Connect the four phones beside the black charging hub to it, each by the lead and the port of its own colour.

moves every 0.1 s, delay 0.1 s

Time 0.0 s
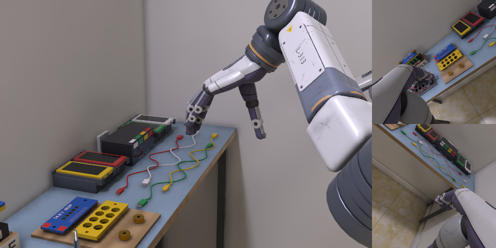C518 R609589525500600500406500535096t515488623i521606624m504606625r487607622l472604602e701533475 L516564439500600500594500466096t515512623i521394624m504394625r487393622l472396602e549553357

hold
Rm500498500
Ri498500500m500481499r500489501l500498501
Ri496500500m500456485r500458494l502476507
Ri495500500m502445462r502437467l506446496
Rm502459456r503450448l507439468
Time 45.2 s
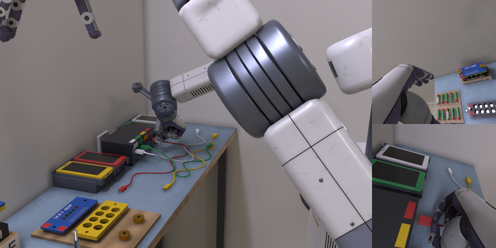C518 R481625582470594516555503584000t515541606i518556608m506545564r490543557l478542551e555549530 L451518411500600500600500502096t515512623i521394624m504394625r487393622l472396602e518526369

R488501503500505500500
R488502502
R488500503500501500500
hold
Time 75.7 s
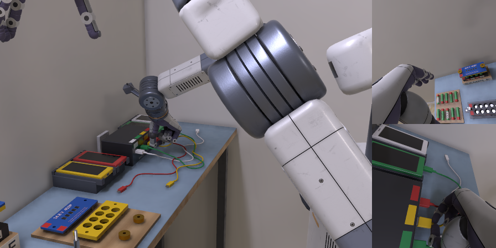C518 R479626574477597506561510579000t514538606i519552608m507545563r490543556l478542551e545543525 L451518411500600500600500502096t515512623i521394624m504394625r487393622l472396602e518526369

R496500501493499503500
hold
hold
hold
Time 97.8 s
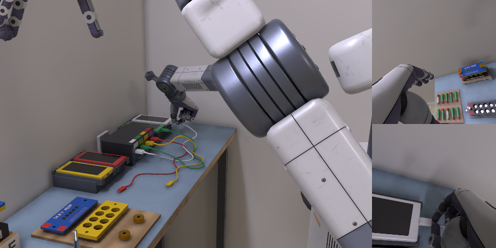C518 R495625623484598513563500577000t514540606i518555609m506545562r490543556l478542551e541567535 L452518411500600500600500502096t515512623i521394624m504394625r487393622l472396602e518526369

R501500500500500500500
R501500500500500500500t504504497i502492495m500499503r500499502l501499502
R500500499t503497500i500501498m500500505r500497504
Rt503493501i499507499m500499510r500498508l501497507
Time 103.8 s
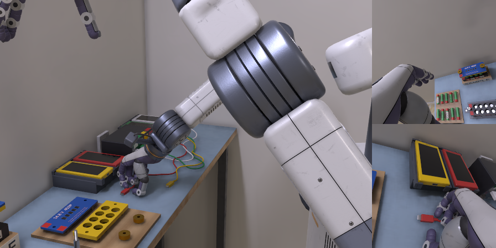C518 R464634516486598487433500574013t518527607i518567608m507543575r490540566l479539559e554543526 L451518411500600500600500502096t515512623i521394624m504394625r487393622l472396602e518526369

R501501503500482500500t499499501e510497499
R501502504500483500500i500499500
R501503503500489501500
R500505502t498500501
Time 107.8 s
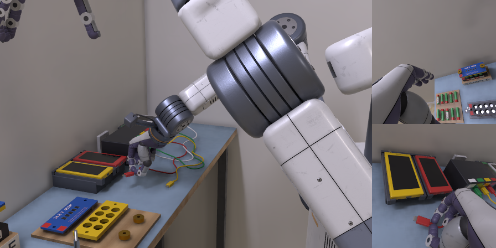C518 R467625523478597490454499589000t517536606i519552608m507544565r490542558l479541552e559538523 L451518411500600500600500502096t515512623i521394624m504394625r487393622l472396602e518526369

R502500507500519501500
R501500508500520501500
R501500508499520501500
R501500507499519501500
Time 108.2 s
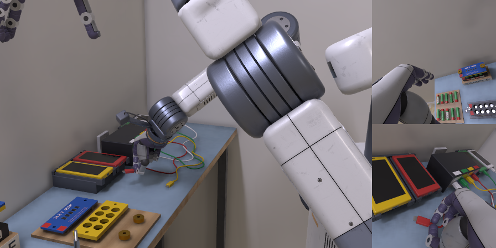C518 R467625526475597496479499598000t517536606i519552608m507544565r490542558l479541552e555537522 L451518411500600500600500502096t515512623i521394624m504394625r487393622l472396602e518526369

R502501507499519501500e489505502
R502500507500519501500e489508504
R502501507500519501500
R501501507500520501500
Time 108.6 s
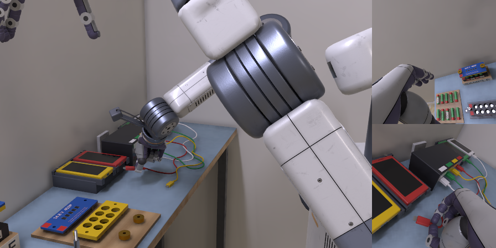C518 R468625529473596502505500600000t517536606i519552608m507544565r490542558l479541552e550538522 L451518411500600500600500502096t515512623i521394624m504394625r487393622l472396602e518526369

R501500507499520501500
R501500507499519501500
R501501507499519502500
R500502508500519501500
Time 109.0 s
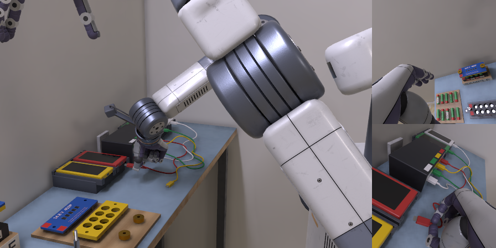C518 R468625532473596508531501595000t517536606i519552608m507544565r490542558l479541552e544538520 L451518411500600500600500502096t515512623i521394624m504394625r487393622l472396602e518526369

R499504509500518501500
R498504508500513501500
R499503504500507501500
hold
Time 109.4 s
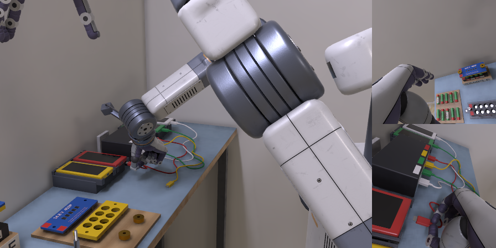C518 R468626536473595514551502586000t517536606i519552608m507544565r490542558l479541552e538539519 L451518411500600500600500502096t515512623i521394624m504394625r487393622l472396602e518526369

hold
hold
R496498501498498494500
R492497502496498490500e489505500
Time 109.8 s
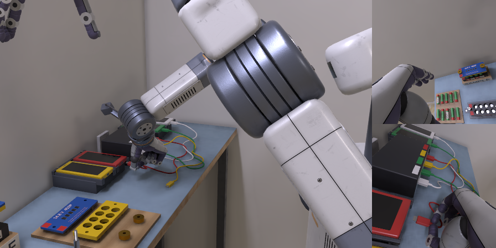C518 R468626536474595514552502586000t517536606i519552608m507544565r490542558l479541552e538539519 L451518411500600500600500502096t515512623i521394624m504394625r487393622l472396602e518526369

R491498503497498492500e490509503
R493500502e495510505
R495500502e497506503
R495499501500500500500e496503500
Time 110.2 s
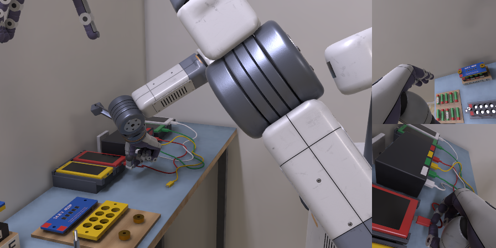C518 R466626536482598510550500587000t517536606i519552608m507544565r490542558l479541552e535542520 L451518411500600500600500502096t515512623i521394624m504394625r487393622l472396602e518526369

R495499501t501504498r499500501l500500501
Rt501505498i501496498r499500500
Ri501495497m500500499r500500499l500501499
Rt502506497i501494497m500501498
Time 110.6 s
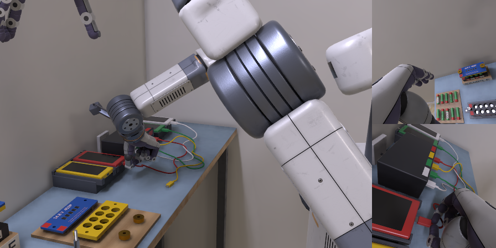C518 R465625537482598510550500587000t516537606i519552608m507544565r490542558l478541553e534543520 L451518411500600500600500502096t515512623i521394624m504394625r487393622l472396602e518526369

Rt502507497i501493496r500501498
R496500500500503500500t503510495i502491494
R492499500500509500500l500500499
R489499500500512500500t503510495i502490494
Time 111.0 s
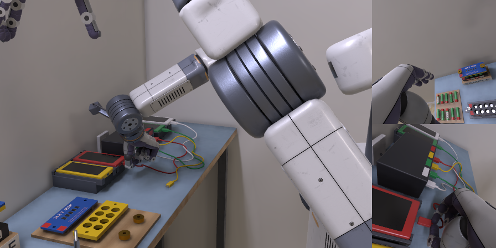C518 R464625536483598510552500585000t516537606i519552608m507545563r490543556l478542552e533543520 L451518411500600500600500502096t515512623i521394624m504394625r487393622l472396602e518526369

R488499501500510500500m500500499
R489500502500507500500
R489499502
R488500502
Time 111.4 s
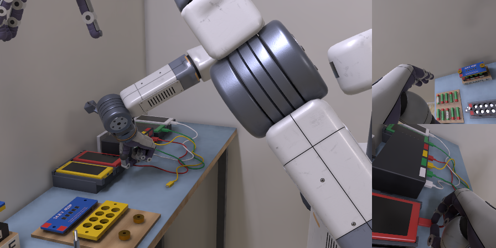C518 R463625536485598512563500578000t515538606i519552608m507545563r490543556l478542551e528543517 L452518411500600500600500502096t515512623i521394624m504394625r487393622l472396602e518526369

hold
R489500502
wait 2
R487499502t505511493i503486491
R486499502500500501500t505512493i503485491e495505501
R485499502e495508503
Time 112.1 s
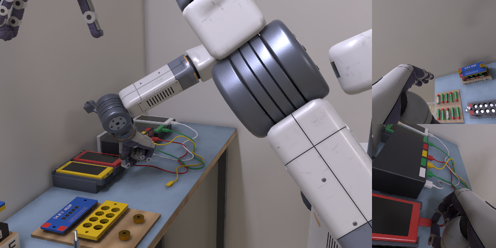C518 R463625536485598512563500578000t514539606i519554608m507545562r490543556l478542551e527544517 L452518411500600500600500502096t515512623i521394624m504394625r487393622l472396602e518526369

R484499503t505512492e496508504
R484499503
hold
hold
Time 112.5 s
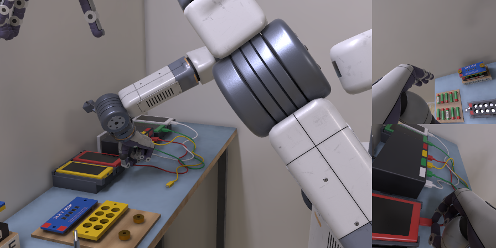C518 R463625536486598512564500577000t514540607i519555609m507545562r490543556l478542551e527546519 L453517411499600500600501502096t515512623i521394624m504394625r487393622l472396602e518526369

R493500502
R501500500
R502500500t504507495i502489493m500499503r500499502l500499501
R501500499t504498499i501500497m500498507r500496504l501498506
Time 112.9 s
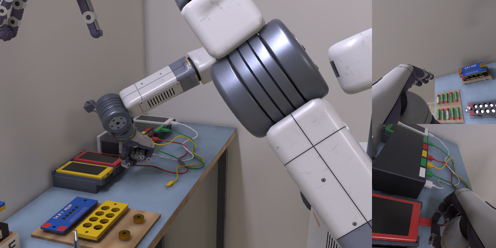C518 R463625536484598512563500578000t514540607i519554609m507545562r490543556l478542551e529546520 L451518411500600500600500502096t515512623i521394624m504394625r487393622l472396602e518526368

Rt503493500i499508499m499500508r500498508l501498505
Rt502492501i497510500m499500509r500499507
Rt501492502i497508501l500500502
Rt502494500i499503500r500500502
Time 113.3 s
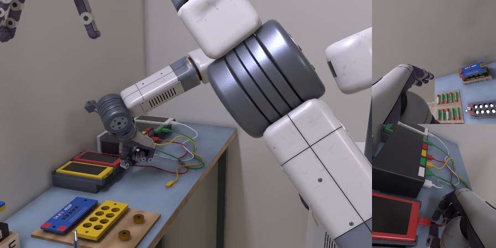C518 R463625536484598512563500578002t516535606i519560607m506544571r490540563l479539556e529546520 L451518411500600500600500502096t515512623i521394624m504394625r487393622l472396602e518526368

Rt500499499l500500502
R500499500t500501499r500500501
R501494500l500500502
R503488499500499500500
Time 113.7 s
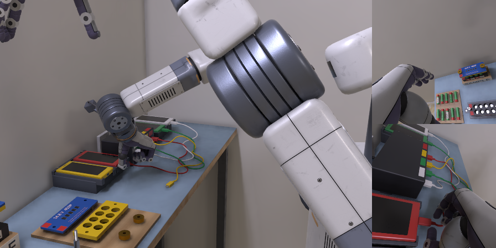C518 R463625536484598512563500578008t518531606i518563608m506544574r490540566l478539558e529546520 L451518411500600500600500502096t515512623i521394624m504394625r487393622l472396602e518526368

R509484498500495500500l501500501
R514484498500490500500
R516488498500484500500
R515494498500481500500
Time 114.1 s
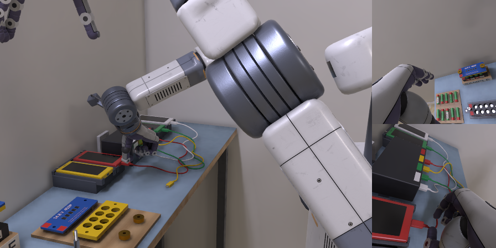C518 R466619535484598511558500582007t518531606i518563608m506544574r490540566l479539559e535544521 L451518411500600500600500502096t515512623i521394624m504394625r487393622l472396602e518526368

R514498498500480500500
R513500499500480500500
R513500499500480500500
R513500499500480500500
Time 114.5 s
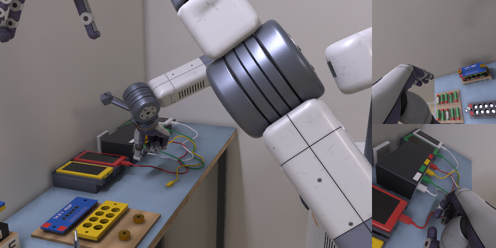C518 R471618534481598506534500594007t518531606i518563608m506544574r490540566l479539559e548545527 L451518411500600500600500502096t515512623i521394624m504394625r487393622l472396602e518526368

R513499498500480500500
R513500498500480500500
R513500498500480500500
R513500499500480500500
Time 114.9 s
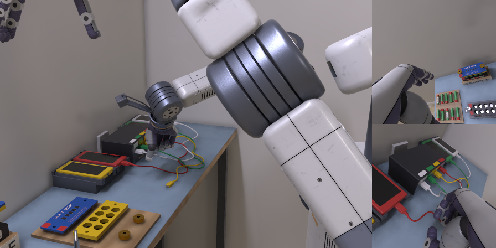C518 R477618533480598501507501600007t518531606i518563608m506544574r490540566l479539559e562550531 L451518411500600500600500502096t515512623i521394624m504394625r487393622l472396602e518526368

R513500498500480500500
R513500498500480500500
R513500498501480500500
R513501499500480500500
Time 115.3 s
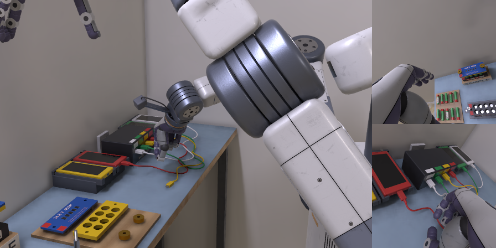C518 R482618532480598495479501598007t518531606i518563608m506544574r490540566l479539559e575551532 L451518411500600500600500502096t515512623i521394624m504394625r487393622l472396602e518526368

R513501499500480500500
R513501498500480500500
R512502498500480500500
R512503498500480500500
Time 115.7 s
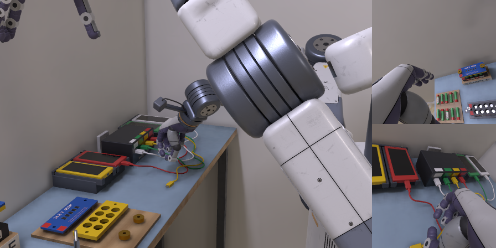C518 R487618531482598490453500588007t518531606i518563608m506544574r490540566l479539559e587550529 L451518411500600500600500502096t515512623i521394624m504394625r487393622l472396602e518526368

R511506498500480500500
R509508498500480500500
R506510498500480500500
R503512497500480500500
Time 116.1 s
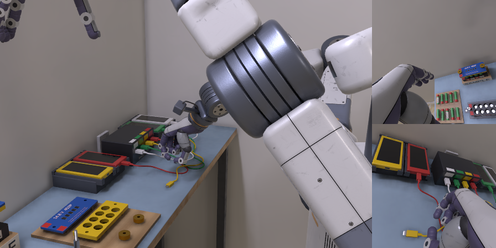C518 R491620530486598486431500572007t518531606i518563608m506544574r490540566l479539559e596551526 L451518411500600500600500502096t515512623i521394624m504394625r487393622l472396602e518526368

R501516497500481500500
R499518497500484500500
R498514498500490500500
R499506499
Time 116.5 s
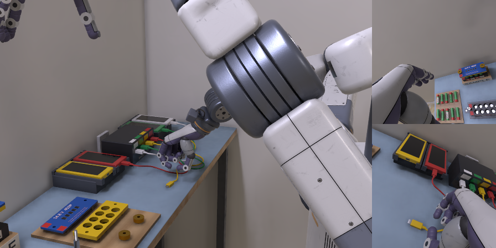C518 R492626529490598483415500553007t518531606i518563608m506544574r490540566l479539559e597554527 L451518411500600500600500502096t515512623i521394624m504394625r487393622l472396602e518526368

R500501499500499500500
hold
hold
R500506499500499500500
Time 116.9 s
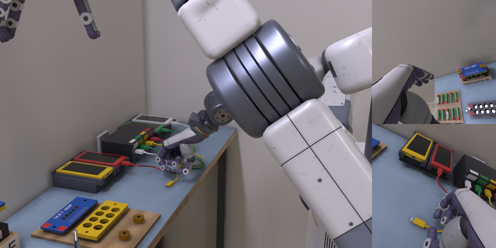C518 R492628528490598482413500549007t518531606i518563608m506544574r490540566l479539559e597555527 L451518411500600500600500502096t515512623i521394624m504394625r487393622l472396602e518526368

R499512498
R499515497501499500500
R499514497
R500512499
